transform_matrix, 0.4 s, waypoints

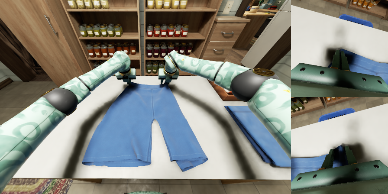R 730 -133 32, 41 0 -91, -1 -100 0, 35. L 729 110 32, 40 -2 -92, -1 -100 1, 3. Base. Head 0 46. Camera 201 0 432, 70 0 -72, 0 -100 0
right matrix: 0.913 -0.009 0.408 0.730 -0.008 -1.000 -0.004 -0.133 0.408 0.001 -0.913 0.032; gripper: 0.035
left matrix: 0.916 -0.007 0.401 0.729 0.000 -1.000 -0.017 0.110 0.401 0.015 -0.916 0.032; gripper: 0.003
base: 0.000 0.000 0.000
head: -0.001 0.799

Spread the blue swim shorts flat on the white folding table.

right matrix: 0.911 -0.009 0.412 0.729 -0.008 -1.000 -0.004 -0.131 0.412 0.001 -0.911 0.039; gripper: 0.040
left matrix: 0.916 -0.007 0.401 0.729 0.000 -1.000 -0.016 0.110 0.401 0.015 -0.916 0.032; gripper: 0.000
